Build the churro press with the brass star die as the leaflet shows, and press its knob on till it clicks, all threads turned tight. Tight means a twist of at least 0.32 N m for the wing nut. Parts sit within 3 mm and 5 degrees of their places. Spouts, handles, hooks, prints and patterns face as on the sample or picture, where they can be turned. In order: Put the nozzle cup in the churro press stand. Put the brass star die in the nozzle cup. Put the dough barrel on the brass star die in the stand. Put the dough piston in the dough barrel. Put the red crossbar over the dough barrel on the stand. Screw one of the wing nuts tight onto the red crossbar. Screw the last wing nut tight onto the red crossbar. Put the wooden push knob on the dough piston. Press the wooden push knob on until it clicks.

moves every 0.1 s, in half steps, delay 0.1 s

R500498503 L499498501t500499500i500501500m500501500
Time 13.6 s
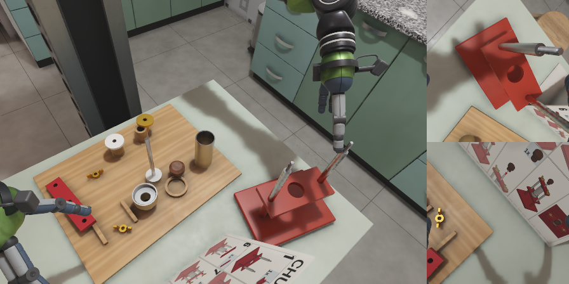C554 R449619278562577485503478403126t500425646i512574647m488574647e396564353 L567608340524591467479471406126t500575645i512426647m488426647e495565435

L490498504t500491500i500509500m500509500
L474498508501502499500t500488500i500512500m500512500
R499498501 L449510515503504494500t500489500i500511500m500511500
L420528523506506492500t500497501i500502501m500502501
L399546530509508489500t500484502i500512502m500512502
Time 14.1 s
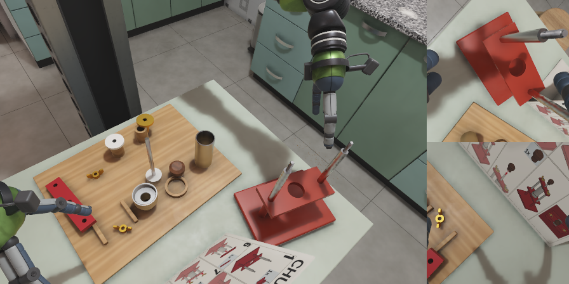C554 R449619277562577485503478402126t500425646i512574647m488574647e396564353 L560610342526591468477474406108t500563646i512438647m488438647e490567439

L386558531510508488500t500497500i500503500m500503500
L386562531510508488500t500483501i500513501m500513501
L390564529510510488500t500505498i500498498m500498498
L409558526509508489500t500492500i500505500m500505500
L429546521506506495500t500508498i500494498m500494498
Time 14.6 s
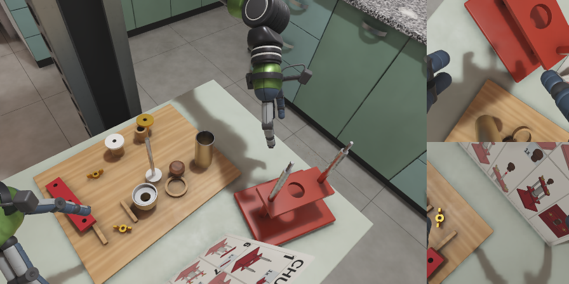C554 R449619277562577485503478402126t500425646i512574647m488574647e396563353 L536623348532591473469484406091t500554647i512446647m488446647e476569452

L456528514503504497500
Li500495499m500495499
L493504504
hold
Lt500501500
hold
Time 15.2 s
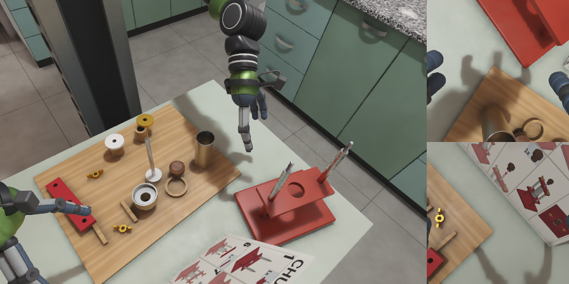C554 R449619277562577485503478402126t500425646i512574647m488574647e396563353 L531627350533591474467485407101t500560645i512442646m488442646e474570455

hold
hold
L500496503
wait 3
B500499500
B502492500
B506480500
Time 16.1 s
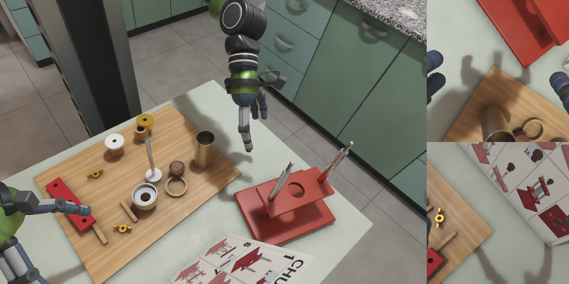C554 R449619277562577485503478403126t500425646i512574647m488574647e395563352 L531626350533591474467485407101t500560645i512442646m488442646e473570454

L497500500 B510466500
B513455500
B515447500
B517443500
B517443500
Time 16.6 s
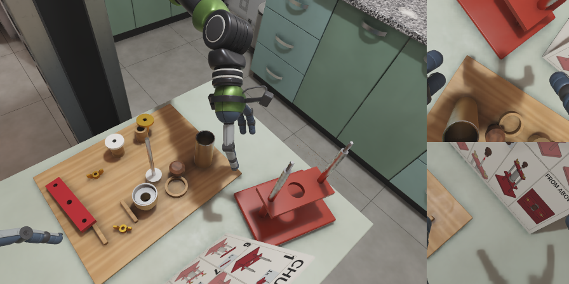C554 R436619259562577485503478402126t500425646i512574647m488574647e381563331 L518627332533591474467485407101t500560645i512442646m488442646e460570434

B516447500
B513455500
B510465500
B506478500
B503490500
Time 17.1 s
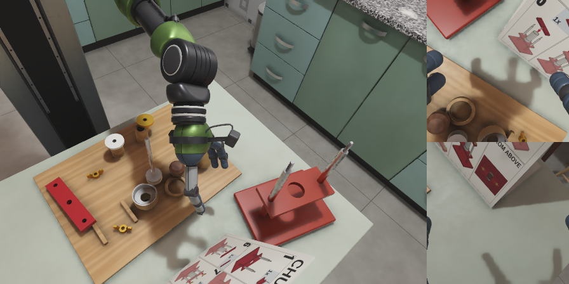C554 R422619238562577485503478402126t500425646i512574647m488574647e368564314 L503626311533591474467486407101t500560645i512442646m488442646e446570416

hold
hold
hold
hold
hold
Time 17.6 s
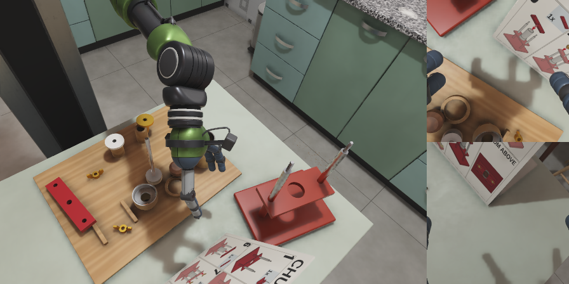C554 R422619238562577485504478403126t500425646i512574647m488574647e368563313 L504627311533591474467485407101t500560645i512442646m488442646e446570415

hold
hold
hold
hold
L492496486t500496500i500505500m500505500
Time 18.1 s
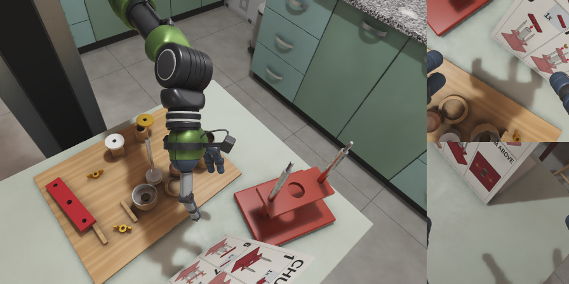C554 R421619237562577485503478402126t500425646i512574647m488574647e368563313 L503626310533591474467486407101t500560645i512442646m488442646e446570415

L481492463t500488500i500512500m500512500
L463492428503502497500t500488500i500512500m500512500
L448498406504504496500t500488500i500512500m500512500
L430504393504506493500t500496500i500504500m500504500
L418512396503506494500t500484499i500512500m500512500
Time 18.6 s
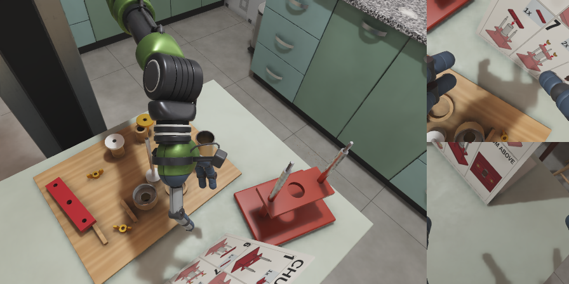C554 R421619238562577485503478402126t500425646i512574647m488574647e368563313 L497626297534591475465488407074t500546645i512455646m488455646e450569405

L408518414504506496500t500497500i500502500m500502500
L401526436504504496500t500484498i500513499m500513499
L405534475504504496500t500504500i500499500m500499500
L413540513502504496500t500504500
L429542559503506497500
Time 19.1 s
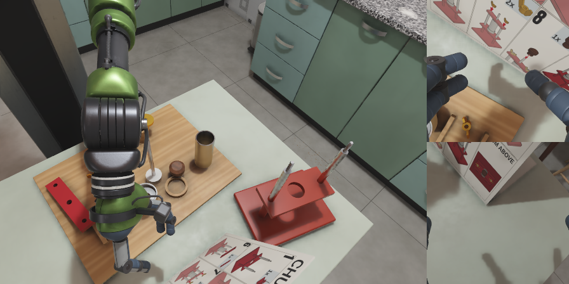C554 R421619237562577485503478402126t500425646i512574647m488574647e368563313 L477632282537590478462493408056t500536645i512463646m488463646e449568396

L443542595504506496500
L463540618504506496500
L478536628504506496500
L492532629504504496500
L499530622504504496500
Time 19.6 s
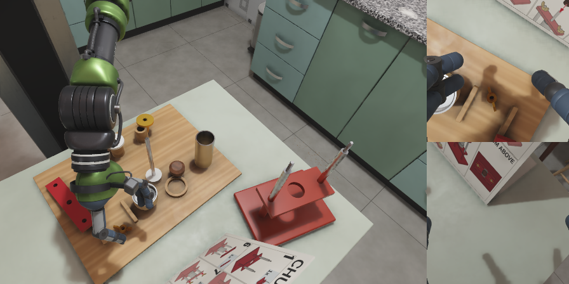C554 R421619238562577485503478402126t500425646i512574647m488574647e368563313 L467640304539590479458497409065t500541645i512460647m488460647e446570418

L504526595
L505522564503502497500
L503514533
hold
L501502504500500500500
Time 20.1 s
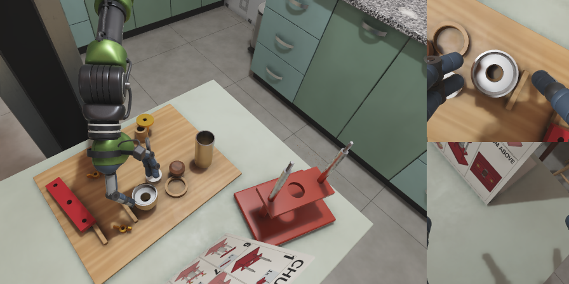C554 R421619238562577485503478403126t500425646i512574647m488574647e368563313 L467645320541589480456500410065t500541645i512460647m488460647e445569429

hold
L500498503
L500500503
L501512501
L503528500
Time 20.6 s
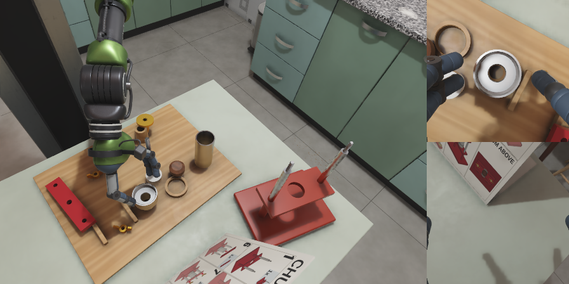C554 R421619238562577485503478402126t500425646i512574647m488574647e368563313 L467646320541589480456500410065t500541645i512460647m488460647e445569429

L501544499
L500550500t500496500i500504500m500504500
L500544500t500495500i500505500m500505500
L500532503t500495500i500505500m500505500
L500518503t500495500i500505500m500505500
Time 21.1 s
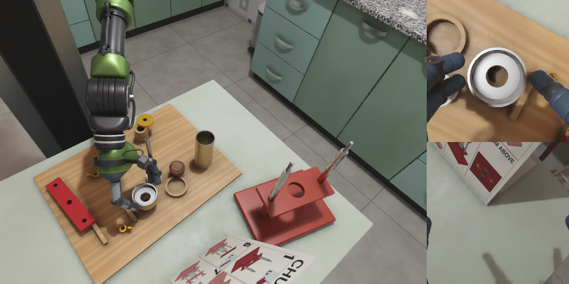C554 R421619237562577485503478402126t500425646i512574647m488574647e368563313 L468655320541589480456500410058t500538645i512463647m488463647e446569425

Lt500500501i500505500m500505500
Lt500501500i500505500m500501500
Li500505500
Lt500495499i500502500m500502500
Lt500488498i500505499m500508499
